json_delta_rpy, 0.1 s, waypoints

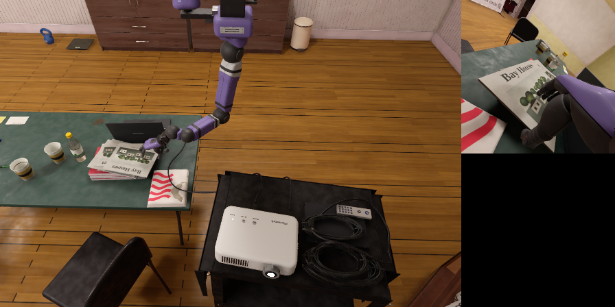R 449 248 852, 18 0 -98, 98 -1 18, 75, tips 15 2 122, 21 92 122, 4 92 123, -12 94 120, -28 94 102. Base. Camera -22 1365 2128, 1 -67 -74, -100 -3 1

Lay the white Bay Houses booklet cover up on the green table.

{"arm": {"position": {"x": -9.9, "y": 1.2, "z": -13.9}, "rotation": {"roll": -0.1, "pitch": -12.5, "yaw": 0.6}, "grip": 0.72, "thumb": {"thumb_x": 0.0, "thumb_y": 4.2, "thumb_z": 0.0}, "index": {"index_x": 0.0, "index_y": -6.2, "index_z": 1.4}, "middle": {"middle_x": 0.0, "middle_y": -6.6, "middle_z": 1.0}, "ring": {"ring_x": 0.0, "ring_y": -5.6, "ring_z": 0.0}, "little": {"little_x": 0.5, "little_y": -4.0, "little_z": 1.8}}, "base": {"forward": 0.3, "left": -0.1, "turn_left": 0.0}}
